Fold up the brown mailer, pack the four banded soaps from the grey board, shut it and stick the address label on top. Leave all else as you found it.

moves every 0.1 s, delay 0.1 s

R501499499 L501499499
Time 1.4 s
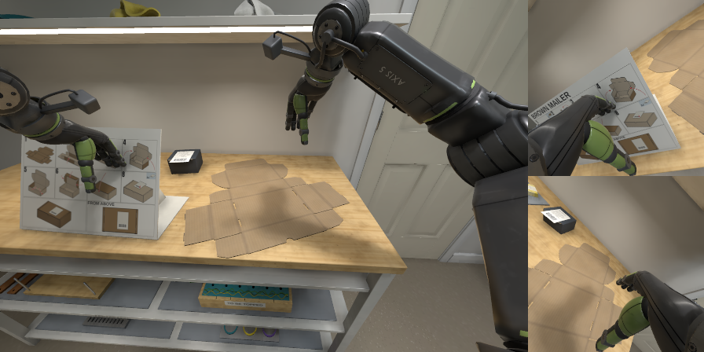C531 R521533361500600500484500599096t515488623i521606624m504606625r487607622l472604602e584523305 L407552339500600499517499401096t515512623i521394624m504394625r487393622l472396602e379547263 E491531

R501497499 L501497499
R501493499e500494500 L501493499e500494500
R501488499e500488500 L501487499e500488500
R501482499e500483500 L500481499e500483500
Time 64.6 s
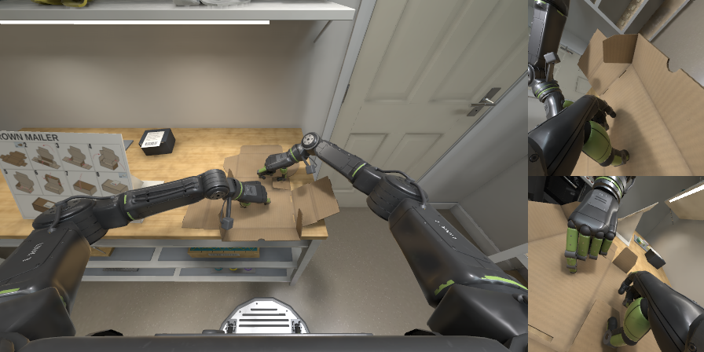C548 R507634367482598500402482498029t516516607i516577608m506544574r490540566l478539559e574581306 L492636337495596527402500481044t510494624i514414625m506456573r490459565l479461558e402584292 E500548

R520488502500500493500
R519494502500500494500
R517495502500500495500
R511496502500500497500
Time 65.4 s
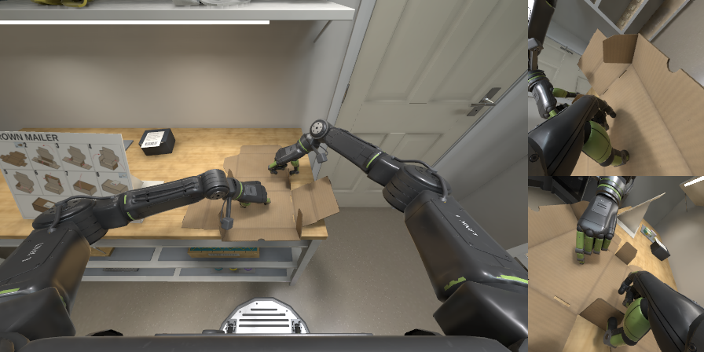C548 R518628368495600500400495498029t516516607i516577608m506544574r490540566l478539559e580574307 L492636337495596527402500481044t510494624i514415625m506456573r490459565l479461558e402584292 E500548

R499501500
Re501496501
hold
R500499500
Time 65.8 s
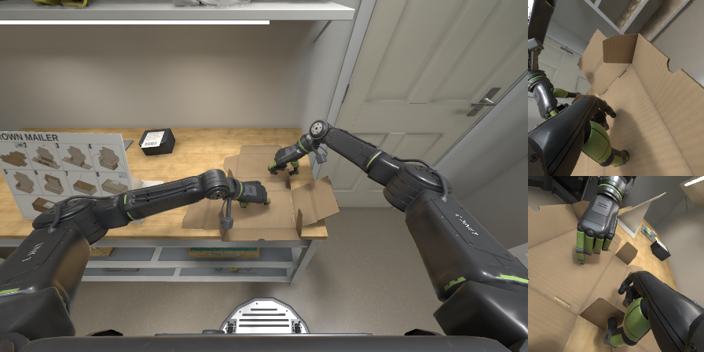C548 R518628368495600501400495498029t516516607i516577608m506544574r490540566l478539559e581573307 L492636337495596527402500481044t510494624i514415625m506456573r490459565l479461558e402584292 E500548

hold
hold
hold
R512503502499502497500
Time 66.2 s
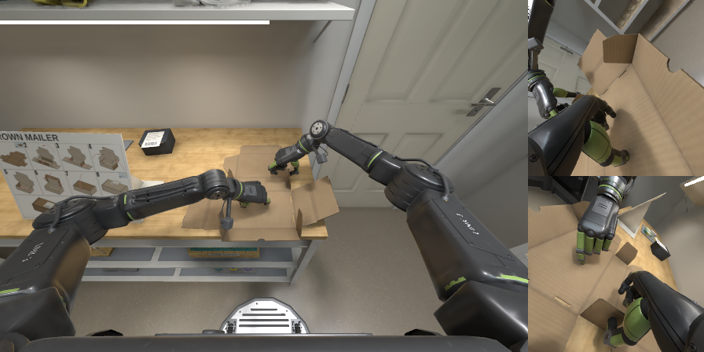C548 R518628368495600501400495498029t516516607i516577608m506544574r490540566l478539559e581573307 L492636337495596527402500481044t510494624i514415625m506456573r490459565l479461558e402584292 E500548

R523505503499504494500
R519503503
hold
hold
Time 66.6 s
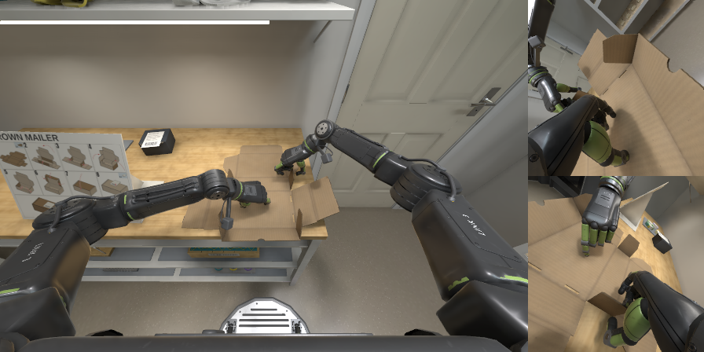C548 R525630369500600500400500501029t516516607i516577608m506544574r490540566l478539559e583572306 L492636337495596527402500481044t510494624i514415625m506456573r490459565l479461558e402584292 E500548

hold
hold
Rt501505500i501495500
hold
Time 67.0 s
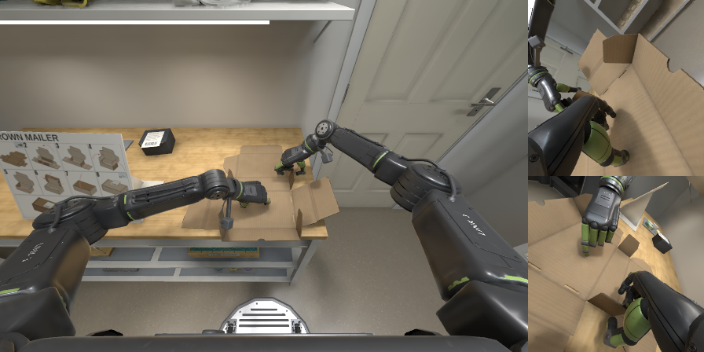C548 R525630368500600500400500501029t516516607i516577608m506544574r490540566l478539559e584572306 L492636337495596527402500481044t510494624i514415625m506456573r490459565l479461558e402584292 E500548

Ri501495500
Rt500503500i500495500
Rt500502500i500495500
Ri500495500
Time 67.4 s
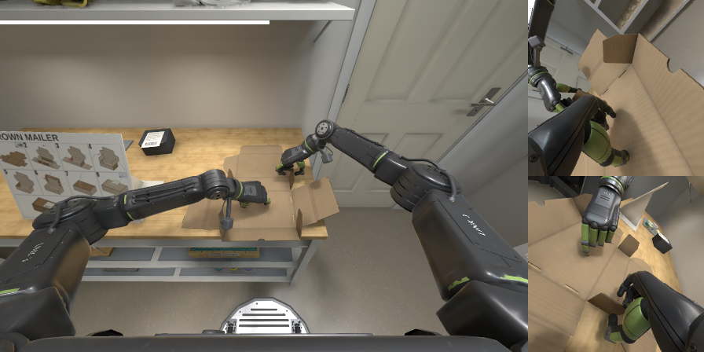C548 R525630369500600500400500501020t516522607i517570608m506544574r490540566l478539559e584572306 L492636337495596527402500481044t510494624i514415625m506456573r490459565l479461558e402584292 E500548

Rt501503500i501495500
Rt501504500i501495500
Rt501504500i501495500
Rt500504500i500495500
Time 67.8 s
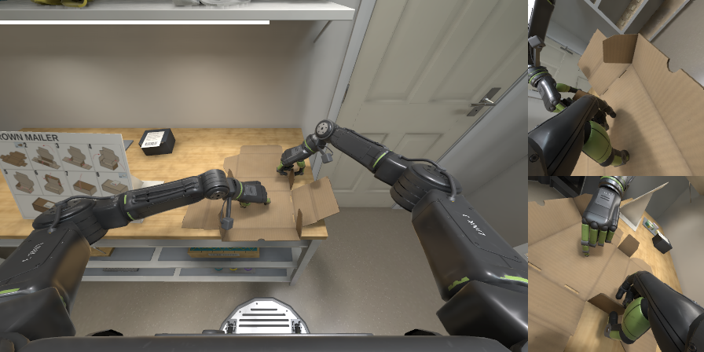C548 R525630369500600500400500501013t517526607i518564608m506544574r490540566l478539559e584572306 L492636337495596527402500481044t510494624i514415625m506456573r490459565l479461558e402584292 E500548

Rt500504500i500495500
Rt500504500i500495500
Rt500504500i501495500
Rt500504500i501495500
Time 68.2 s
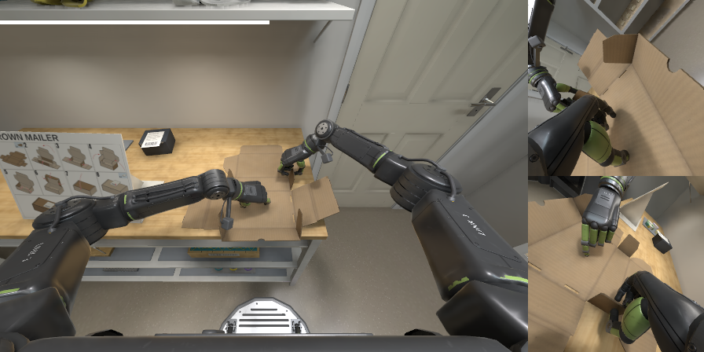C548 R525630369500600500400500501005t517531607i518558608m506544574r490540566l478539559e584572306 L492636337495596527402500481044t510494624i514415625m506456573r490459565l479461558e402584292 E500548

Rt500504499i501495499
Rt500500499i500499499
Rt501504497i501496497m500500498r500500499l501500499
Rt501509495i501492495m500500497r500500497l501500497
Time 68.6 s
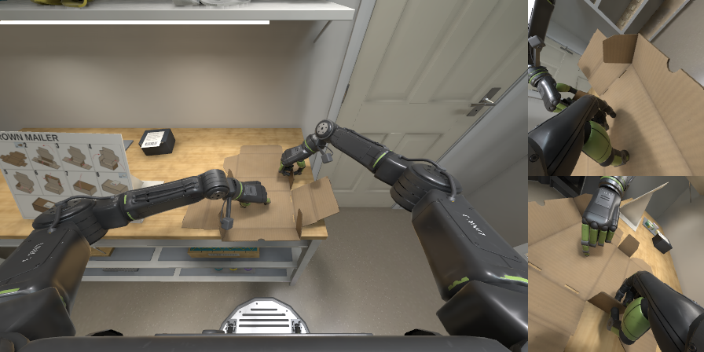C548 R525630369500600500400500501001t517532607i519553607m506544574r490540566l478539559e584572306 L492636337495596527402500481044t510494624i514415625m506456573r490459565l479461558e402584292 E500548

Rt502513493i502490493m500500497
Rm500500497r500500497l501500497
Rt501514493i502490495m500500497r500500497l500500498
Rm500500497l500500498
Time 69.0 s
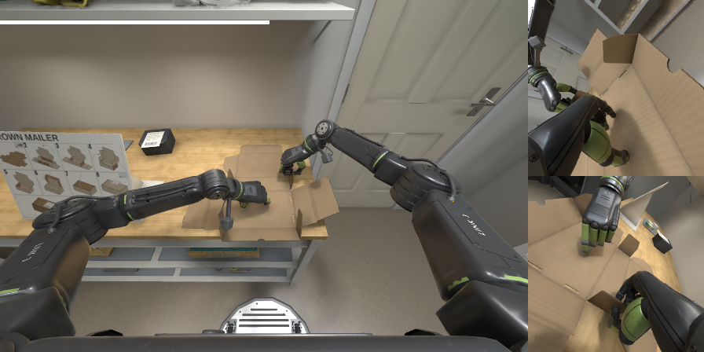C548 R525630368500600500400500501000t518535605i520550605m506545571r490540562l479539556e583572306 L492636337495596527402500481044t510494624i514415625m506456573r490459565l479461558e402584292 E500548

Rm500500497r500500497l500500498
Rm500500497l500501498
Rm500500497r500501497l500501498
hold
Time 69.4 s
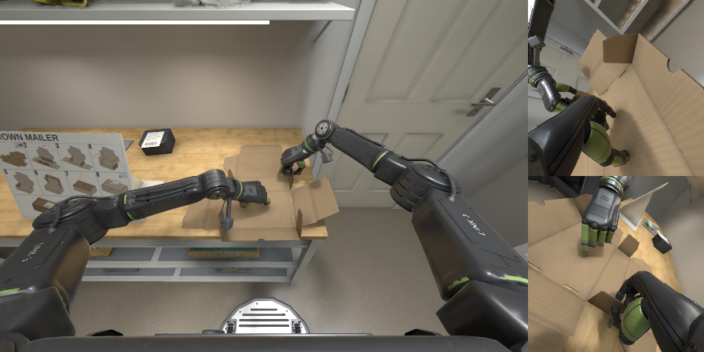C548 R525629369500600500400500501000t518535606i520549606m506546569r491540559l479540553e583572306 L492636337495596527402500481044t510494624i514415625m506456573r490459565l479461558e402584292 E500548

Rm500500497l500501498
Rr499501499
hold
hold
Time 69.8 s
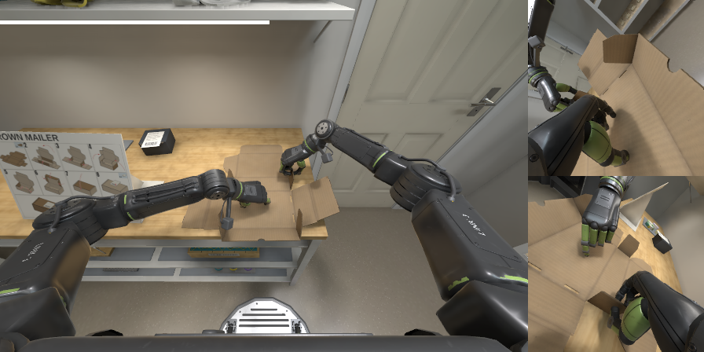C548 R525629369500600500400500501000t518535606i520549606m506547567r490542557l478541551e583572307 L492636337495596527402500481044t510494624i514415625m506456573r490459565l479461558e402584292 E500548

R499495492504500499500m500500498r500501499
R499490482507501499500
R500490476509501500500 L494519499
R500493473508501500500 L494518499
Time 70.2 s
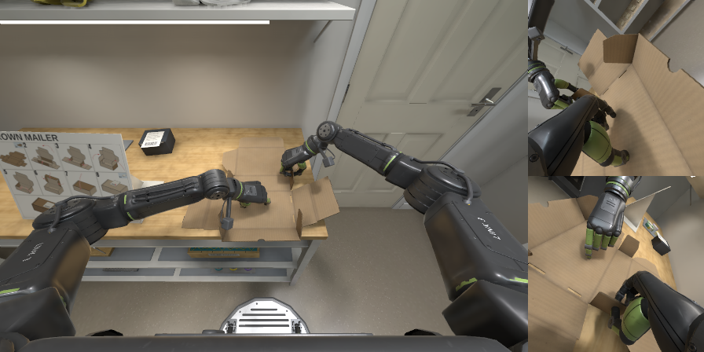C548 R525627364501600507400501502000t517535606i520549606m506547566r490542556l478541551e590571304 L492636337495596527402500481044t511494624i514415625m506456573r490459565l479461558e402584292 E500548

R500497471508502500500t503514492i502490493m500499499
R500502471508504501500
R500507471508505501500e526499480
R500511472507506501500i502489492m500499498e522499482
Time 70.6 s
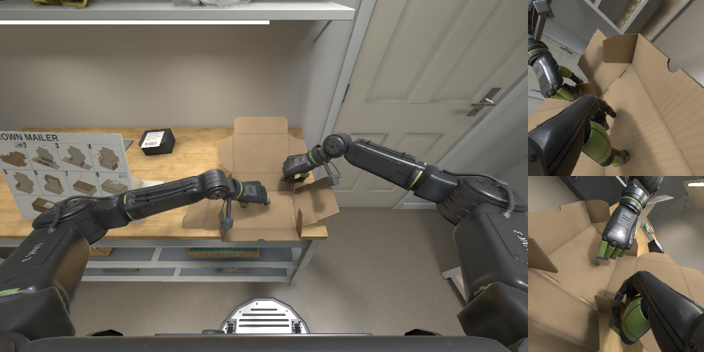C548 R525625354500598520400499506000t516536606i520550607m506547565r490542556l478541551e603571296 L492636337495596527402500481044t511494624i514415625m506456573r490459565l479461558e402584292 E500548

R500515475504506501500
R500517479502506501500
R500512487
R500508494
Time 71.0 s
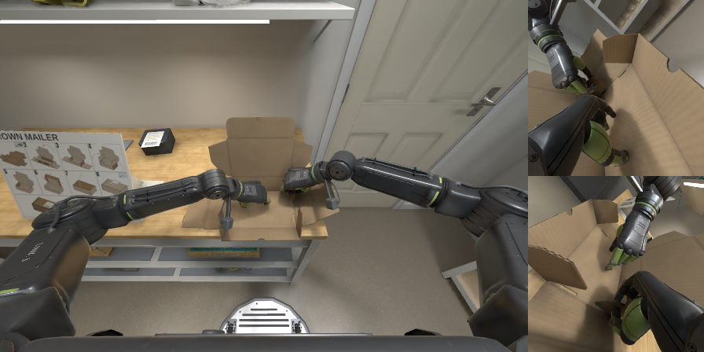C548 R525629346500596527401496514000t515536606i520550607m506547561r490542556l478541551e610571290 L492636337495596527402500481044t510494624i514414625m506456573r490459565l479461558e402584292 E500548

hold
hold
hold
R501507498t505513493i502489491
